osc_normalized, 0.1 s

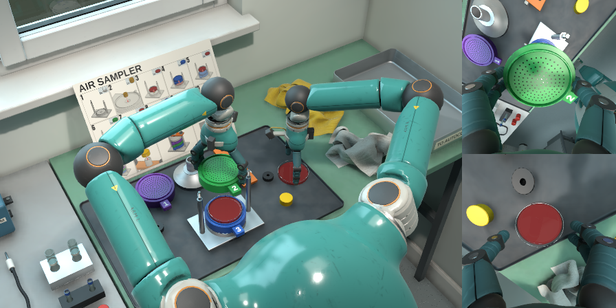R 479 -310 43, -1 0 -100, 86 -51 -1, 98, tips 0 -58 145, 12 57 146, -12 57 146. L 431 -46 208, 1 0 -100, -87 -50 -1, 100, tips 0 60 146, 12 -58 147, -12 -57 147. Base. Camera -433 431 1222, 62 -36 -70, -52 -85 -1

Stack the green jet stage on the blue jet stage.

[0.000, 0.000, 0.000, 0.000, 0.000, 0.000, -0.55, 0.000, 0.000, 0.000, 0.000, 0.000, 0.000, 0.000, 0.000, 0.000, -0.005, -0.007, -0.143, 0.000, 0.000, 0.000, -0.36, 0.000, 0.000, 0.000, 0.000, 0.000, 0.000, 0.000, 0.000, 0.000, 0.000, 0.000, 0.000]
